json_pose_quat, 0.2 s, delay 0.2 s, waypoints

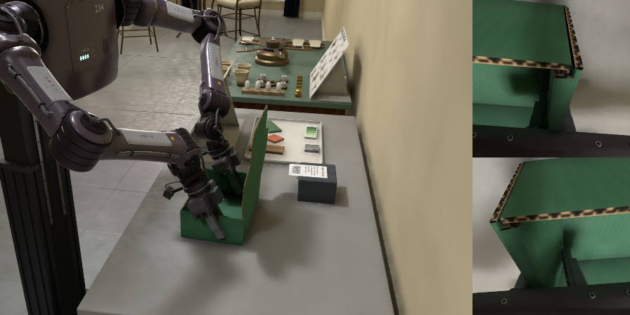R 473 6 812, 47 7 -88, -16 99 -1, 31. L 434 238 806, 45 7 -89, -16 99 0, 9. Base. Camera 886 -994 1546, -32 84 -44, 93 36 2
{"right": {"position": [0.473, 0.006, 0.812], "rotation": [0.244, -0.078, 0.966, 0.015], "gripper": 0.031}, "left": {"position": [0.434, 0.238, 0.806], "rotation": [0.236, -0.078, 0.969, 0.018], "gripper": 0.009}, "base": [0.000, 0.000, 0.000]}

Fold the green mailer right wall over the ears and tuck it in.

{"right": {"position": [0.475, -0.002, 0.815], "rotation": [0.244, -0.080, 0.966, 0.018], "gripper": 0.017}, "left": {"position": [0.434, 0.238, 0.797], "rotation": [0.241, -0.079, 0.967, 0.015], "gripper": 0.007}}
